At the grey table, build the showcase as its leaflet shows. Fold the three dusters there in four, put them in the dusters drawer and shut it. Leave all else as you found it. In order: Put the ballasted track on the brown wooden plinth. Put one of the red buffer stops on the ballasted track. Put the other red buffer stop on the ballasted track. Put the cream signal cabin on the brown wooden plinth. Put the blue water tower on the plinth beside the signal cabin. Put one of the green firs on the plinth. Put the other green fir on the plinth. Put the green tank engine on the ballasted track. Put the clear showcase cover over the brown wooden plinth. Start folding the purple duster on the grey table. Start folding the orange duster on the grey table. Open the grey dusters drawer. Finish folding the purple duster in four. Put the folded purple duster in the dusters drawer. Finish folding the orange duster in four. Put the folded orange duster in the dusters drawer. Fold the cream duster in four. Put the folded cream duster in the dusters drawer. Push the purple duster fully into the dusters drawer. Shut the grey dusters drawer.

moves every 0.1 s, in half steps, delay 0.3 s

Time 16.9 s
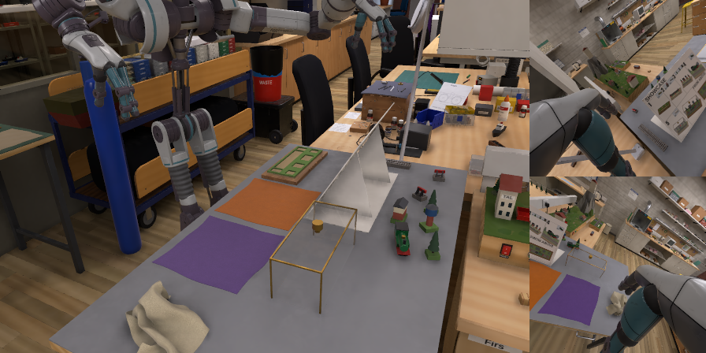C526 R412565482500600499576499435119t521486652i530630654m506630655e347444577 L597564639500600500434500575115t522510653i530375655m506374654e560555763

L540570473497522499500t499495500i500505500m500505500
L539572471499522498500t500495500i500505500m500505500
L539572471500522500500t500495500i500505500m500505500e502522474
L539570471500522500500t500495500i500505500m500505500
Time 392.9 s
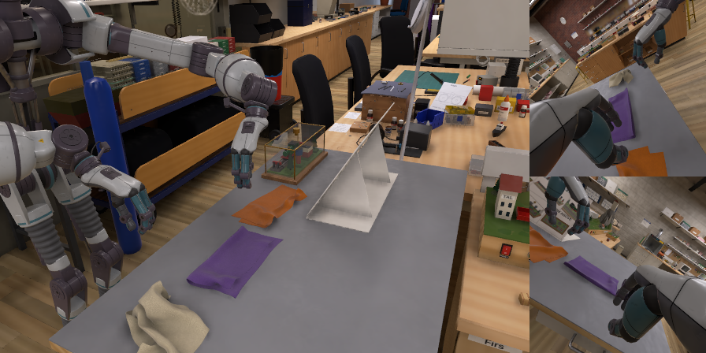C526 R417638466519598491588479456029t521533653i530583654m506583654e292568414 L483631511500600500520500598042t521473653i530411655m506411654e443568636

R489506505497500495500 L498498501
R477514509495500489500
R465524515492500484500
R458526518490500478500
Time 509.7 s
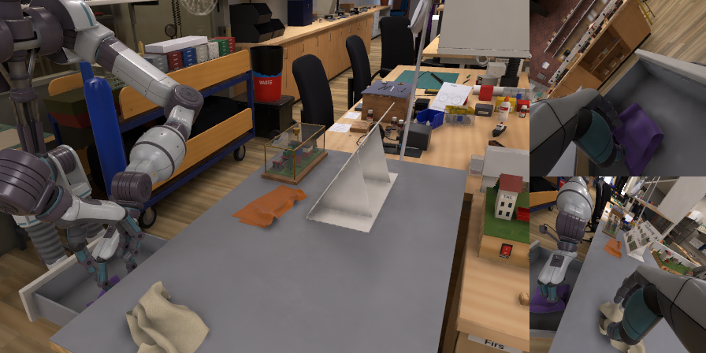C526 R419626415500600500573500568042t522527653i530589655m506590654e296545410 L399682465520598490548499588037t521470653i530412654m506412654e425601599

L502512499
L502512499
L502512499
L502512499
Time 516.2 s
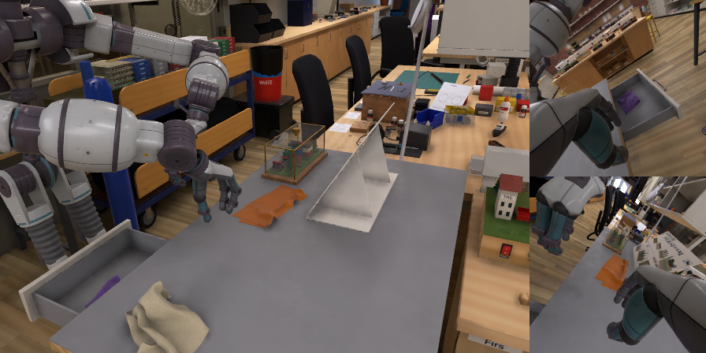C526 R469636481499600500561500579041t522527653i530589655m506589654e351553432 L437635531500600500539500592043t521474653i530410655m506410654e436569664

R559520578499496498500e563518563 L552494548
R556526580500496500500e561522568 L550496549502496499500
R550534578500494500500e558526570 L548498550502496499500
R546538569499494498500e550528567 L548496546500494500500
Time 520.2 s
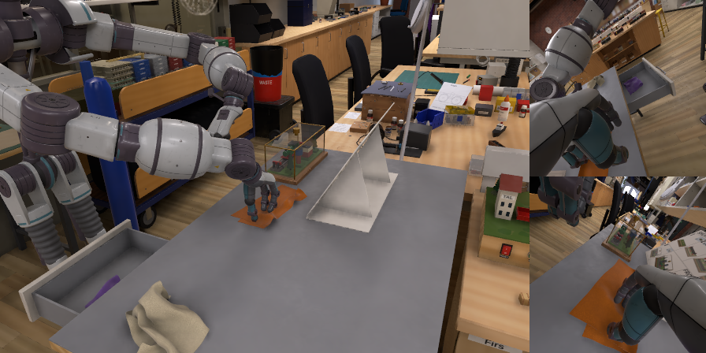C526 R493661518500600500554500584042t522527653i530589655m506590654e379571468 L461633554500600500532500595043t521474653i530410655m506410654e431564680

Rt499500500
hold
Rm500499500
hold
R498504496
R496502491
R491502482t500499500i500501500
R487502473
R482502467
R479502461
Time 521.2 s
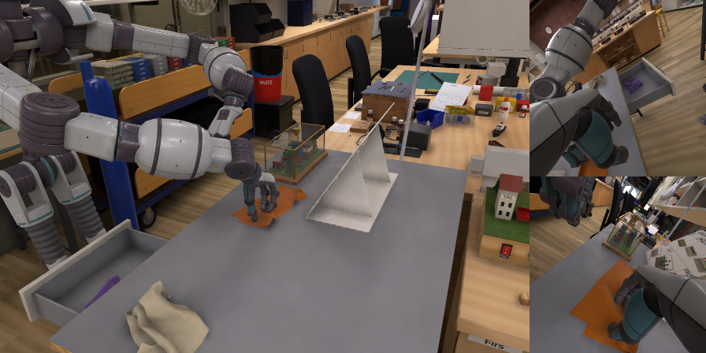C526 R492661517500600500554500584040t521528653i530589655m506589654e378571466 L461633554500600500532500595043t521474653i530410655m506410654e431564680

R477502456t501498500m500500501
R475502452
R474504450
R474504450
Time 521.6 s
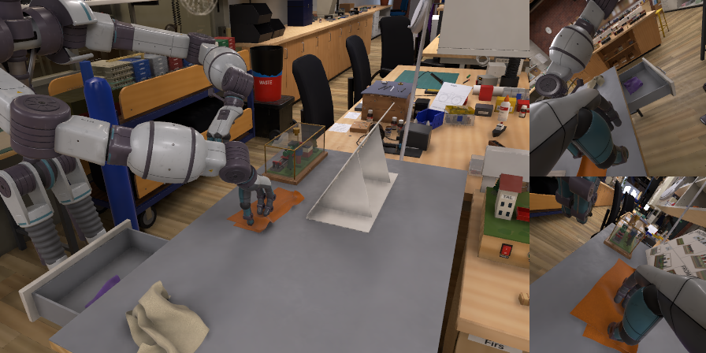C526 R488661509500600500554500584041t521527653i530590655m506589655e374572460 L461633554500600500532500595043t521474653i530410655m506410654e431564680

R473504449
R474504450t500499501m500500499
R474504450
R474504450
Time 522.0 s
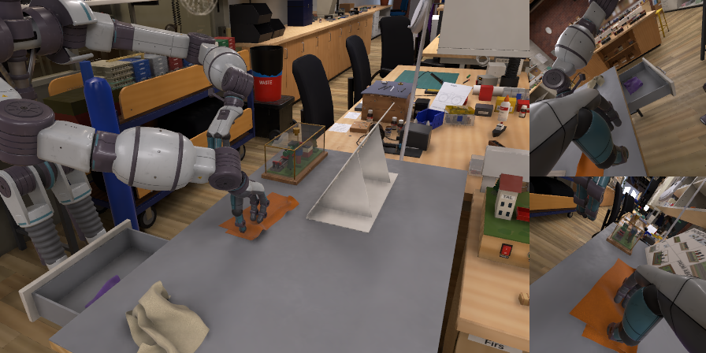C526 R483661500500600501554499584043t522526653i530590655m506589655e368572453 L461633554500600500532500595043t521474653i530410655m506410654e431564680

R472504451
R472504451
R474504450
R475504452
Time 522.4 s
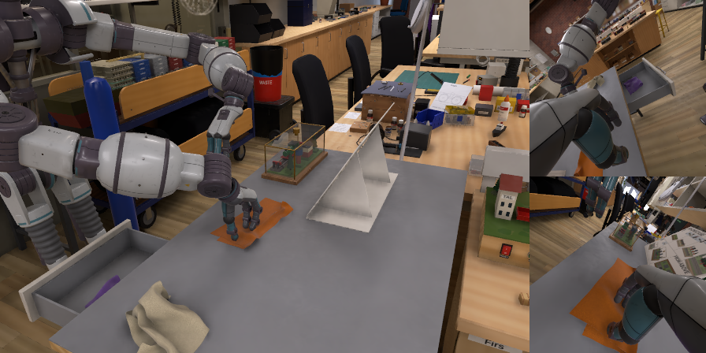C526 R478661490500600500554500584041t522527654i530590655m506589654e362573447 L461633554500600500532500595043t521474653i530410655m506410654e431564680

R477504456t499498500
R478504459
R481502465t499497500
R484502470t500497500
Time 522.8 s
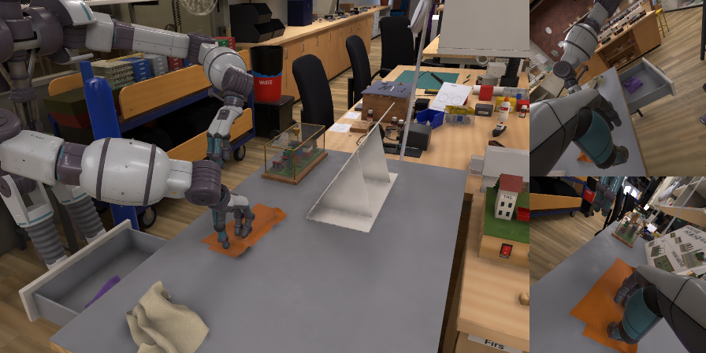C526 R473661481500600500554500584041t522527654i530590655m506589654e356573442 L461633554500600500532500595043t521474653i530410655m506410654e431564680

R489502477
R493504486
R497504493
hold
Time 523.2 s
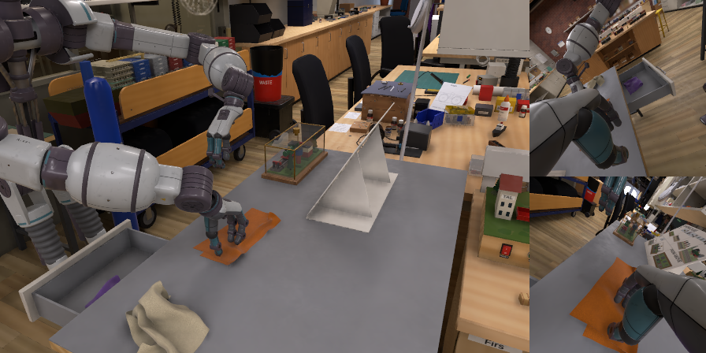C526 R469661475500600500554500584043t521526653i530590655m506589654e353573440 L461633554500600500532500595043t521474653i530410655m506410654e431564680

hold
R499498498 L506504490
R497492499t501498500 L512506479500502500500
R496484500 L521508466500506500500
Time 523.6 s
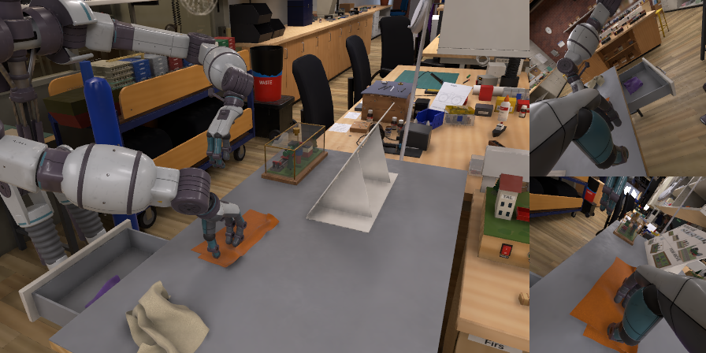C526 R469661474500600500554500584043t521526653i530590655m506589654e352573439 L461633554500600500532500595043t521474653i530410655m506410654e431564680

R495478503t500501500 L528510456500506500500
R492478506500502500500 L531512450500506500500
R488482508 L532514447500508500500
R485486510500502500500 L533514444500508500500
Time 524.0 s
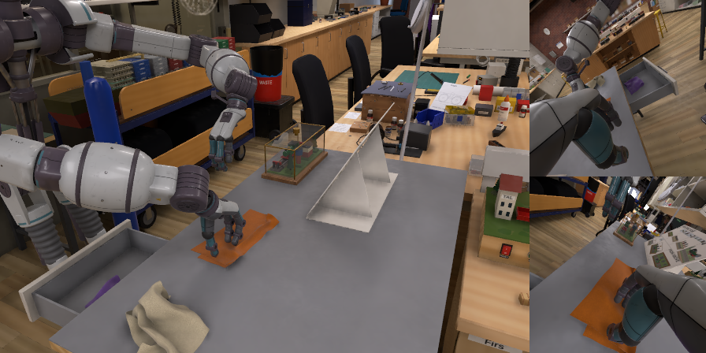C526 R468658474500600500554500584044t522524653i530590655m506589654e351572438 L465635547500600500535500594043t521474653i530410655m506410654e434567672

R483490510500502500500 L531516445500508500500e520508431
R481496516500504500500 L532520447499508498500
R477496517500504500500e483488484 L534522451501508497500
R477500517500504500500e483488484 L532528451502508499500
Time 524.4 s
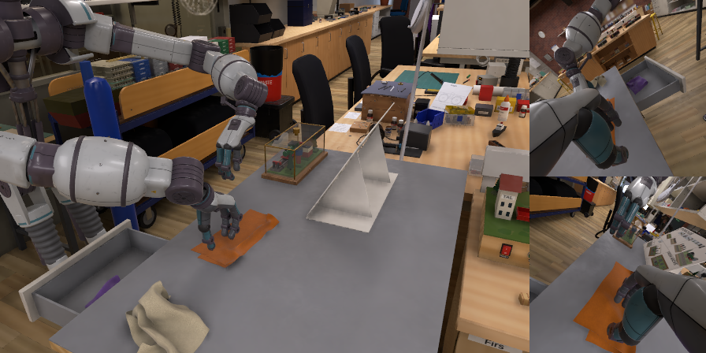C526 R465655476500600500555500583043t521526653i530590655m506589654e348570435 L471638536499600500540500592043t521474653i530410655m506410654e438570658

R478504515500504500500t500501500i500499500 L534530451499508498500
R480510514 L533532453499508498500
R483514510501504502500t500501500m500499500 L530534457499508498500t500499500i500501500m500501500
R487518511 L525538464499508498500
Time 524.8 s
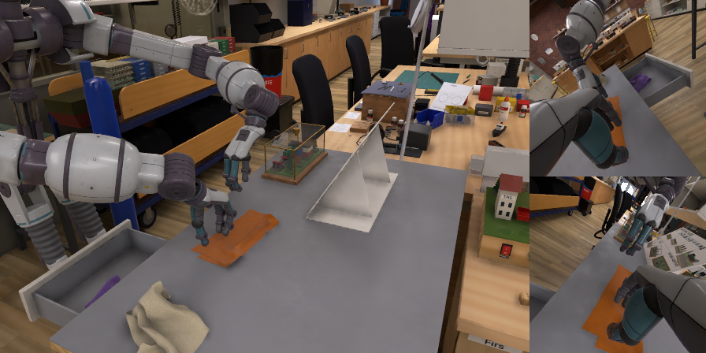C526 R461655480500600499558500582043t521526653i530590655m506589654e345568432 L478643526499600500545500589043t521474653i530410655m506410654e440573643

R491520509t500501500 L517542474500508500500i500502500
R493518508500502500500 L510540484502506499500t500497500
R494512505 L506530488501504497500t500499500m500501500
R496506502 L504516494
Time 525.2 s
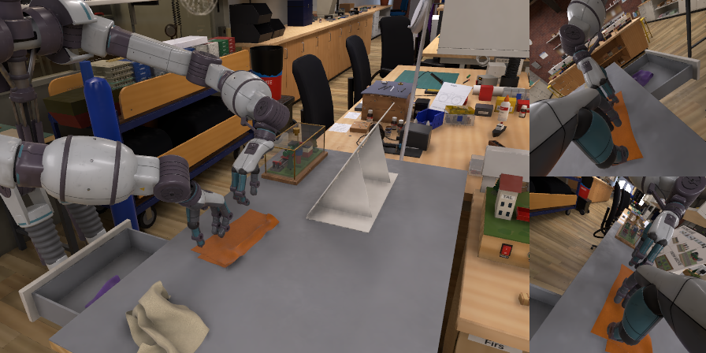C526 R458658481500600500559501581041t521527653i530589655m506589654e343569431 L484651519499600500551500586042t521473653i530411655m506411654e440577630

hold
hold
L501500502
hold
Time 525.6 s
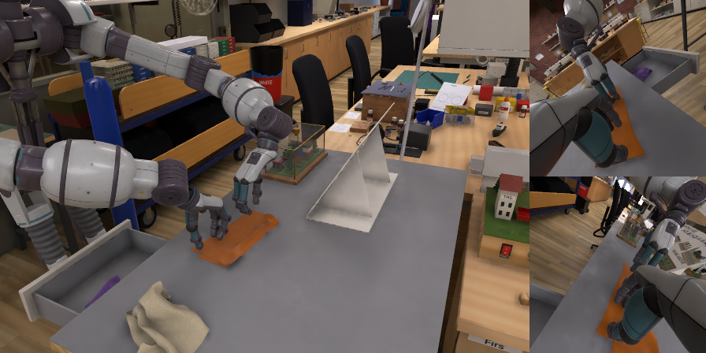C526 R457660482500600499560501580041t522527653i530589655m506588654e342570431 L484655517500600501552500585039t521472653i530412655m506412654e440579626

R500502500
R500508500
R500516500
R500520500
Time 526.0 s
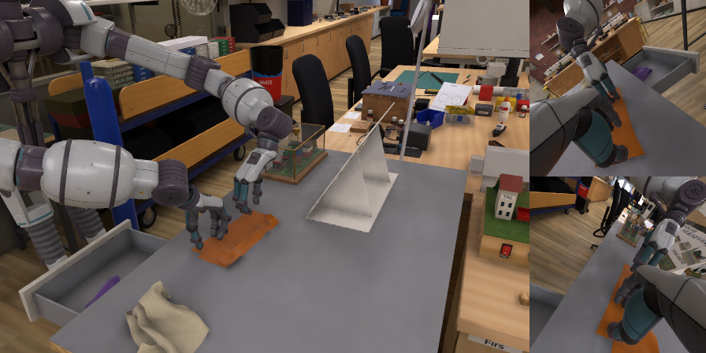C526 R457660482500600499560501580041t522527653i530589655m506588654e342570431 L485655517500600501552500585039t521472653i530412655m506412654e440578626

R500518500500500500500
hold
R497514499m500501501
R499512498t500501500
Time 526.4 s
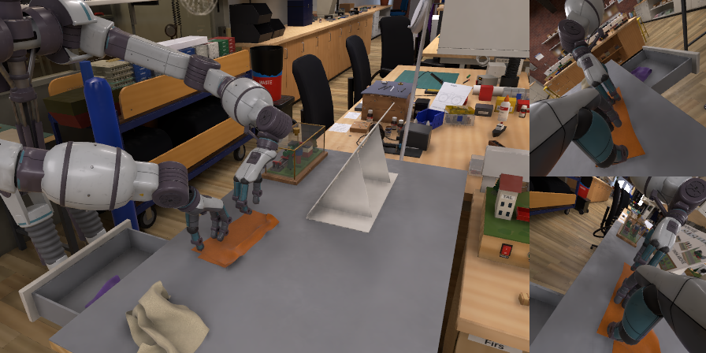C526 R458661482501600500560500580040t521527653i530587654m506588654e342571432 L484655517500600500552499585039t521472653i530412655m506412654e440578626

hold
R499510498
Rm500502501
Rt500502500i501502501
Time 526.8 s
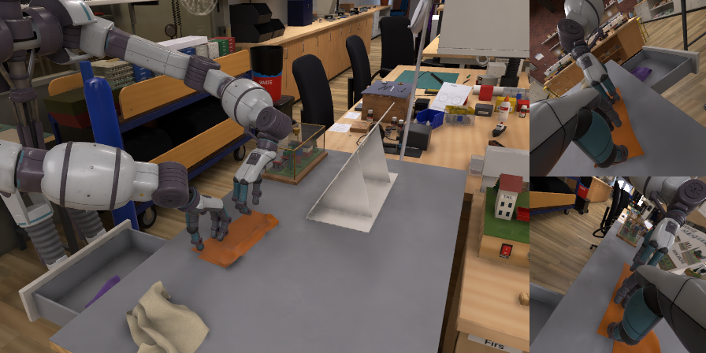C526 R458661482500600500560500580040t521527653i530587654m506587654e342571431 L484655517500600501552500585039t521472653i530412655m506412654e440579626

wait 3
R498510501m500502501
hold
R498510501500500500500i500503500
Rt500499500m499502501
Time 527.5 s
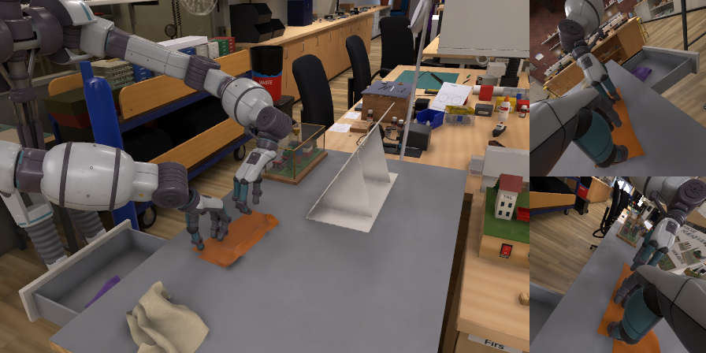C526 R458661482501600500560499580038t521528653i530587655m506588655e342571431 L484655517500600501552499585039t521472653i530412655m506412654e440579626

hold
Rt500499500
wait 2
Rt500503500i500498500m500497500
R501510502t500505500i500496500m500495500
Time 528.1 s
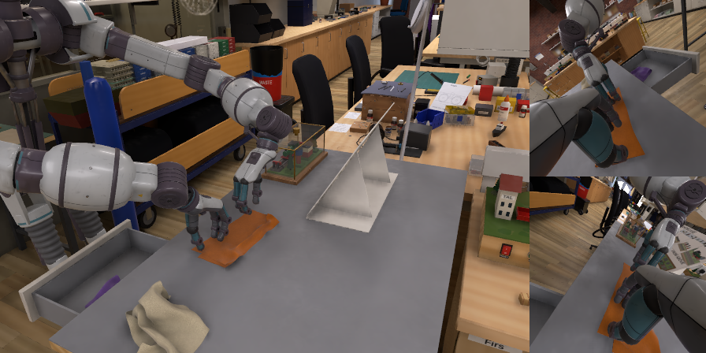C526 R458661482501600500560499580040t521528653i530589654m505588655e342572431 L484655517500600501552499585039t521472653i530412655m506412654e440578626

R502510504i500496500m500494500
R502510504t500505500i500496500m500494500
R502510504t500504500i500496500m500495500
R502510504t500504500i500496500m500494500
R502510504t500504500i500496500m500495500
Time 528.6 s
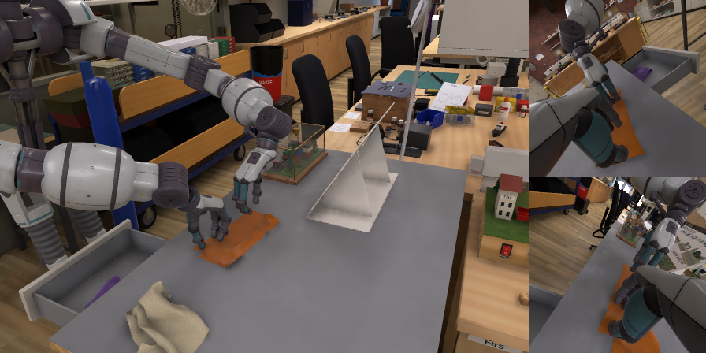C526 R458661483501600500560499580031t521532653i530585654m506582655e342572432 L485655517500600501552499585039t521472653i530412655m506412654e440578627

R501510502t501505500i500496500m500494500
R501512502t501505500i500496500m500494500
R501512502t501505500i500496500m500494500
R502510504t500505500i500496501m500494500
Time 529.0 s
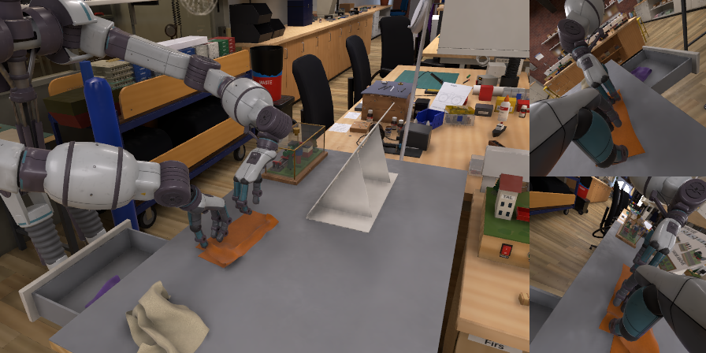C526 R459661484501600500560499580022t521536653i530580654m506576655e343572432 L484655517500600501552499585039t521472653i530412655m506412654e440578626

R502510504t500505500i500496501m500494500
R502512504t500506500i500495500m500494500
R501512502t500506500i500494500m500494500
R499512503t500506500i500495500m500494500
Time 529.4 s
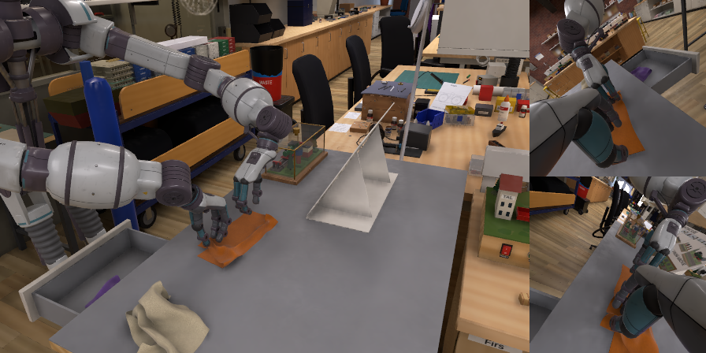C526 R460661485501600500560499580010t521541654i529574655m506569655e344572433 L484655517500600501552499585039t521472653i530412655m506412654e440578626

R501510502t500507499i500495500m500494499
Rt500503499i501494500
R500512500i501494499m500499499
Rt500505499i500495499m500498499
